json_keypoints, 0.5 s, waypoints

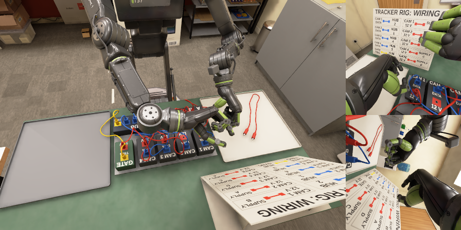R 681 134 216, 69 65 -32, -61 76 22, 13, tips 15 27 124, 15 67 125, 6 43 74, -10 41 66, -22 39 59. L 592 175 130, 39 -41 -82, -76 -65 -4, 12, tips 18 -28 107, 17 -66 107, 6 -44 74, -10 -41 66, -21 -39 59. Base. Camera 849 -76 625, -54 15 -82, 20 98 5
{"right": {"points": [597.7, 56.3, 254.4, 691.1, 121.1, 212.7, 671.0, 146.4, 220.1], "thumb": [14.6, 27.0, 124.1], "index": [15.0, 67.0, 125.3], "middle": [6.0, 43.2, 74.4], "ring": [-9.8, 40.5, 65.6], "little": [-21.6, 38.7, 59.3]}, "left": {"points": [545.0, 223.9, 228.6, 580.4, 164.7, 129.1, 604.4, 185.2, 130.5], "thumb": [17.5, -28.3, 106.7], "index": [17.4, -66.2, 107.5], "middle": [6.2, -43.7, 74.0], "ring": [-9.7, -40.5, 66.3], "little": [-21.2, -39.2, 59.4]}, "base": [0.0, 0.0, 0.000]}

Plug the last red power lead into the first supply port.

{"right": {"points": [591.7, 52.4, 257.9, 683.1, 120.3, 216.6, 662.3, 144.9, 224.0], "thumb": [14.8, 27.1, 124.1], "index": [14.7, 66.7, 125.2], "middle": [6.0, 43.2, 74.6], "ring": [-9.9, 40.5, 65.5], "little": [-21.4, 38.7, 59.3]}, "left": {"points": [547.7, 227.1, 232.0, 573.0, 162.1, 131.2, 612.1, 193.0, 133.4], "thumb": [15.0, -12.8, 111.7], "index": [14.8, -82.7, 114.0], "middle": [6.2, -43.7, 74.1], "ring": [-9.7, -40.6, 66.5], "little": [-20.8, -39.0, 59.1]}, "base": [0.1, -0.1, -0.001]}
